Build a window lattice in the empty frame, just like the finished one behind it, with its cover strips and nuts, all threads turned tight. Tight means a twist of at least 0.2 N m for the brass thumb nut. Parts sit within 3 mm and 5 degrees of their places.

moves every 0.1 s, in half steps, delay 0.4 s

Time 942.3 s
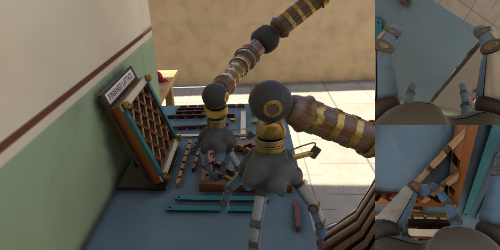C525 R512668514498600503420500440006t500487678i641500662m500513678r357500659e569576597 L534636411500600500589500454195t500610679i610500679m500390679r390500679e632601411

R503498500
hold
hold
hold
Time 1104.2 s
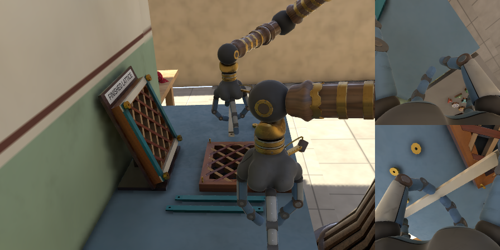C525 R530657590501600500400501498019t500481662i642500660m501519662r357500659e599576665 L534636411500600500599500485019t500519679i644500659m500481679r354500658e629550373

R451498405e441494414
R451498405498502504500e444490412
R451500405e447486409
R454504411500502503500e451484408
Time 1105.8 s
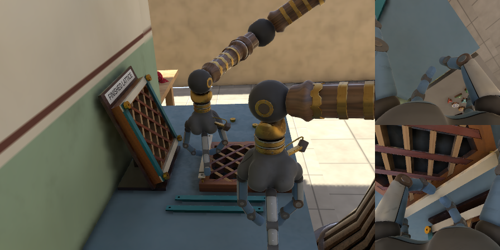C525 R502664537500600500400500501019t500481662i642500660m501519662r357500659e569573615 L534636411500600500599500485019t500519679i644500659m500481679r354500658e629550373

R503510500
R503510500
R501508502
R500508503
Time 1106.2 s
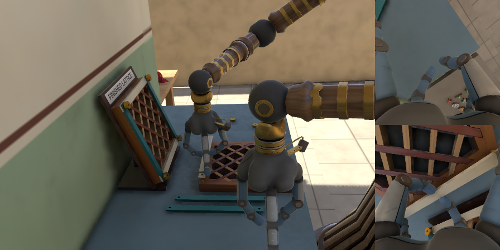C525 R502665538500600498400500501019t500481662i642500660m501519662r357500659e570574616 L534636412500600500599500485019t500519679i644500659m500481679r354500658e629550373

R500508503
R501508502
R501508502
R501508502
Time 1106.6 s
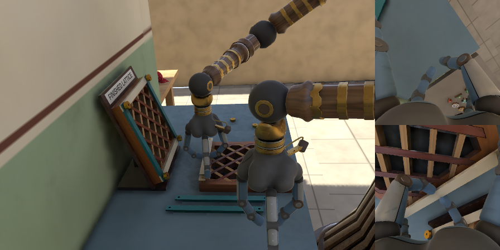C525 R502668538500600499400500501019t500481662i642500660m501519662r357500659e570575616 L534636411500600500599500485019t500519679i644500659m500481679r354500658e629550373

R501506502
R501504502
R501502502
hold
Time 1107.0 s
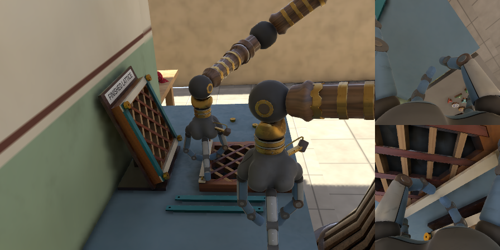C525 R502670538500600499400500501019t500481662i642500660m501519662r357500659e570576615 L534636411500600500599500485019t500519679i644500659m500481679r354500658e629550373

hold
Rt500504497m499495497 L499500508t500503500m500497500
R501498502t500501499m500498499 L497502515t500507500m500493500
Rt500499500m500501500 L495502519500502500500
Rt500499500 L492504522500504500500
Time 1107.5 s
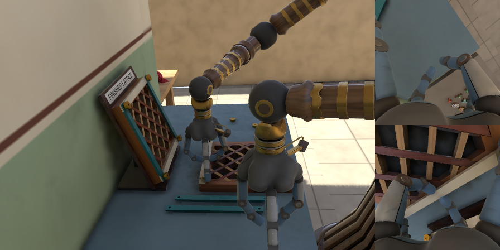C525 R502670538500600499400500501019t500481662i642500660m501519662r357500659e570576614 L534636411500600500599500485019t500519679i644500659m500481679r354500658e629550373

Rt500498500m500502500 L490506529500508500500
Rt500498500m500503500 L486508537500512500500
R501494502t500495500i501500500m500505500e496492501 L483508539500516500500
R503488503i502500499r498500499e493490503 L483508542500520500500
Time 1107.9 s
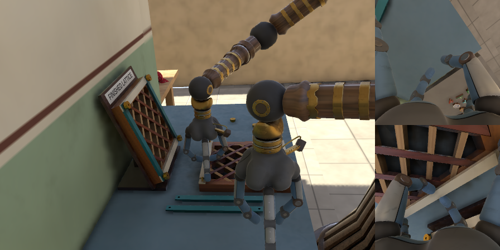C525 R502670538500600499400500501021t500480662i642500660m501520663r357500659e570576614 L532636414500600500599500484031t500526679i644500659m500475679r354500658e627551374

R504472505i502500499m499503500 L481508544500526500500
R506454508i502500499 L481510546501530502500
R521440526r499500500 L481510546501534502500e456492510
R541438547 L483510545498534501500e453492512
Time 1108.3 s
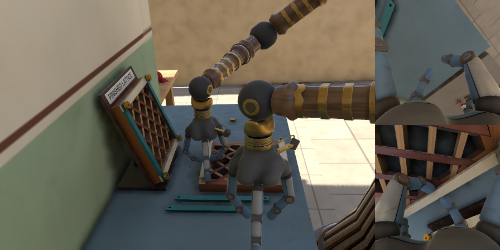C525 R502670538500600499400500501029t500476662i643500659m501524663r357500659e570575615 L529639422501600500597499474032t500526679i644500659m500474679r354500658e619552376

R554452567500502500500 L484508547498534501500e453496515
R564468579500504497500 L482508548501534502500
R569480585500504497500e551512588 L481508546501532502500
R571484587502504499500e555508587 L481510544500532500500
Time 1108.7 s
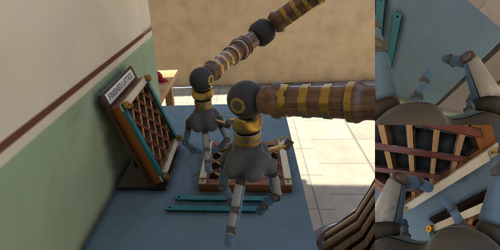C525 R505659542499600498400499501032t500474662i646500657m500526663r354500657e572574626 L524641432500600500587500452032t500526679i644500659m500474679r354500658e610551378

R571484587500504497500e558508581 L481510544500534500500
R571484587502504496500e563508578 L481510546500534500500
R568486587502504496500e568504574 L481510546500532500500
R569486585500504497500e571500571 L481510546501532502500
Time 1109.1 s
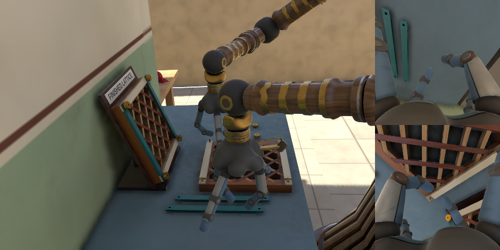C525 R519652559498600498400499504032t500474662i646500658m500526663r354500658e584576646 L520644442500600500572500431032t500526679i644500659m500474679r354500658e600551382

R571484587502504499500e574496572 L483510545500534503500
R571484587503504497500e575492568 L483510545498534501500
R571486587502504496500e579488565 L481510544500534500500
R571486587500504497500e585484563 L481514544500534500500
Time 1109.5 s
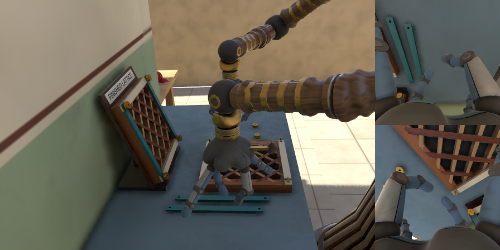C525 R534648577499600498400499507032t500474662i646500658m500526663r354500658e600578664 L515646452501600500552500414032t500526679i644500659m500474679r354500658e590550387

R569486585500504497500e586480559 L483518542501532502500
R569484588502504496500 L484520541501532502500
R571484587503504497500 L487526534500532500500
R569484585502504499500 L488532530500530500500
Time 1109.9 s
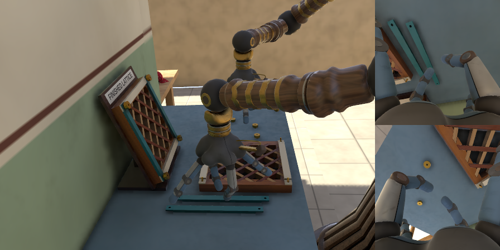C525 R549645596499600499400499510032t500474662i646500658m500526663r354500658e619575679 L510649462501600500527500404032t500526679i644500659m500474679r354500658e581550393

R569484585500504497500 L489536524500524503500
R569484585500504497500e598456539 L492536519500518503500
R568484584502504499500e599452533 L496534514500514500500
R567486582e598454526 L498534510500510500500
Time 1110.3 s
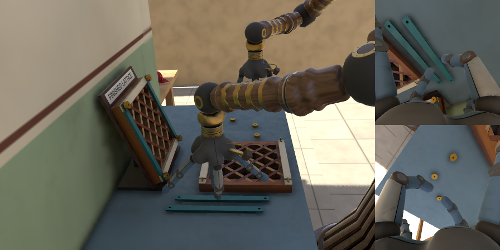C525 R564641615499600499401499513032t500474662i646500658m500526663r354500658e641570691 L507655470501600500502500400032t500526679i644500659m500474679r354500658e574552399

R558488571 L499528506501506502500
R548488556 L500520503
R534490539 L500516500
R521494526 L500514500
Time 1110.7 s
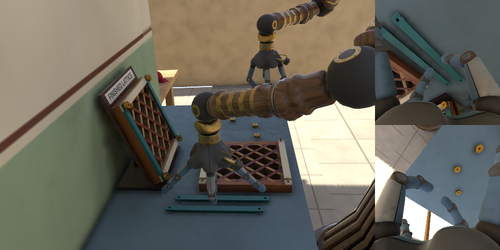C525 R579638634499600500401499515032t500474662i646500658m500526663r354500658e665560698 L505663474501600500488500401032t500526679i644500659m500474679r354500658e571555404

R511498514 L502508499
hold
hold
hold
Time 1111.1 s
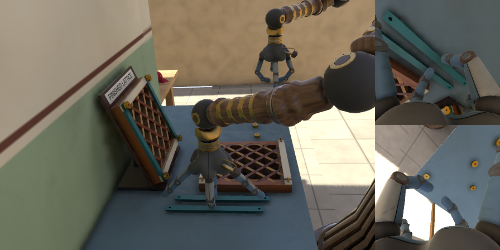C525 R588636645499600500401499515032t500474662i646500658m500526663r354500658e678554699 L505668475500600500486500401032t500526679i644500659m500474679r354500658e571558405

hold
hold
R500500497 L500500497
hold
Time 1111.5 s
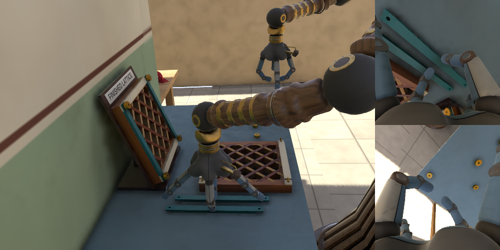C525 R589636646500600500401500516032t500474662i646500658m500526663r354500658e678553699 L505668475500600500487500401032t500526679i644500659m500474679r354500658e571558405

hold
R503498497500502500500
hold
R502500499500500500500 L502500499t500498500i502500498m500503500
L502512499t500495500m500505500
